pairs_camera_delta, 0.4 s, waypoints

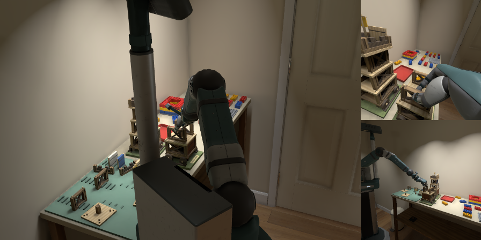R -12 37 1641, -45 65 62, 44 -44 78, 1, tips 16 35 124, 16 57 125, 7 45 63. Base. Camera 931, -3 -90 -44

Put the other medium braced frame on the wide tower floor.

position x=+0 y=+4 z=+2 rotation rx=+0.0 ry=-0.1 rz=+0.0 grip=-1 thumb thumb_x=-1 thumb_y=+0 thumb_z=+0 index index_x=+0 index_y=+0 index_z=+1 middle middle_x=+0 middle_y=+0 middle_z=+0 | base forward=+0 left=+0 turn_left=+0.0
